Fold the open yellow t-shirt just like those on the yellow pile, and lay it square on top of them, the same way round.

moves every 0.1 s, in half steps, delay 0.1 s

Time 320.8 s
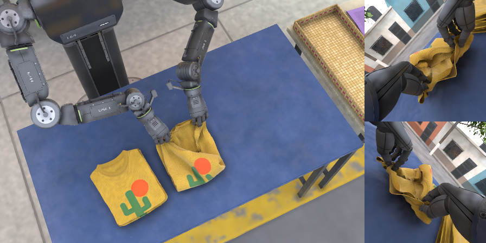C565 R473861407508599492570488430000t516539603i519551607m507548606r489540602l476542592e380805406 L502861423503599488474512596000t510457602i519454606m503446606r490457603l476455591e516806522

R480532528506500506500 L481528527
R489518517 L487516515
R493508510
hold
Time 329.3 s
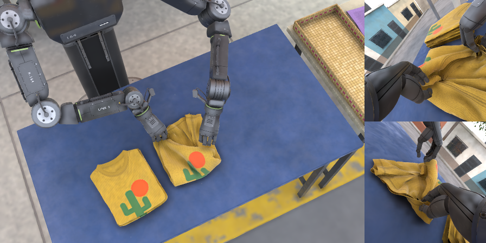C565 R470866411506600494571492430000t516539603i519551607m507548606r489540602l476542592e379809408 L511857404498600494530507595014t513470602i518445604m503443604r489440602l477438592e521800501

L493520487
L492510483
L490504479
L490500476
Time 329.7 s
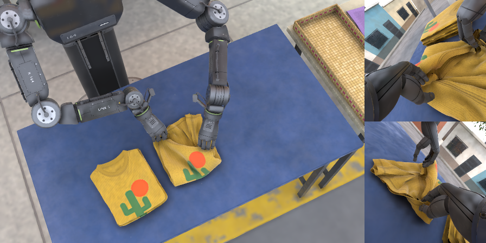C565 R470866411506600494571492430000t516539603i519551607m507548606r489540602l476542592e379809408 L511861402499600496533504594028t513481605i518440605m503440605r489440602l477438592e519802498

L490500476
L489502477
L492510483
L494516491
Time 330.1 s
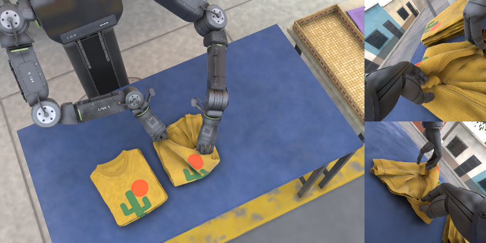C565 R470866411506600494571492430000t516539603i519551607m507548606r489540602l476542592e379809408 L509862398499600496533504594028t512481605i518440605m503440605r489440602l477438592e517803493

L497522497
L497522500
L497516500
hold
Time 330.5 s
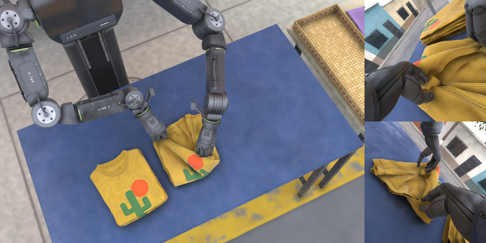C565 R470866411506600494571492430000t516539603i519551607m507548606r489540602l476542592e379809408 L509865397499600496533504594028t512481605i518440605m503440605r489440602l477438592e516805492

hold
Li500500501
hold
hold
hold
hold
hold
hold
Li500500499
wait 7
Li500500501
hold
hold
hold
hold
hold
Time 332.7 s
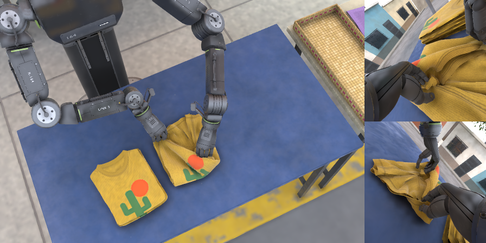C565 R470866411506600494571492430000t516539603i519551607m507548606r489540602l476542592e379809408 L509866397499600496533504594029t512481605i518441605m503440605r489440602l477438592e515805491

hold
Li500500499
hold
hold
Li500499500
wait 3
L496502501t500494500i500504500m500504500r500505500l500505500
L494504500
L492506500t500494500i500504500m500504500r500505500l500505500
L492506500t500495500i500504500m500504500r500505500l500505500
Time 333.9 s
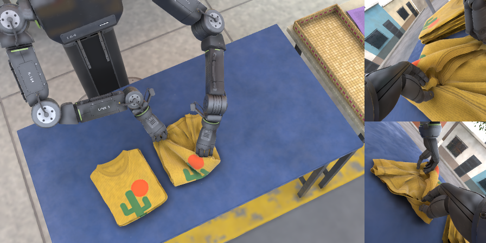C565 R470866411506600494571492430000t516539603i519551607m507548606r489540602l476542592e379809408 L508867396499600496533504594021t513477605i518443605m503444605r489444602l477442592e515805491

Lt500495500i500504500m500504500r500505500l500505500
Lt500495500i500504500m500504500r500505500l500505500
L497500500t500495500i500504500m500504500r500505500l500505500
Lt500495500i500504500m500504500r500505500l500505500
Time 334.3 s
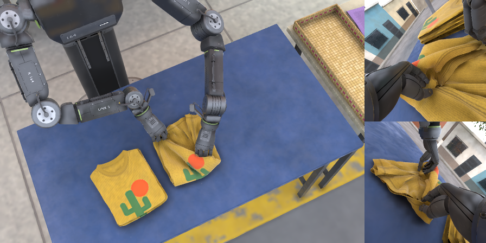C565 R470866411506600494571492430000t516539603i519551607m507548606r489540602l476542592e379809408 L508868396499600496533504594011t513471605i518448605m503448605r489450602l477448592e515806491

Lt500495500i500504500m500505500r500505500l500505500
Lt500495500i500505500m500505500r500505500l500505500
Lt500494500i500505500m500505500r500505500l500505500
Lt500494500i500505500m500505500r500505500l501505500
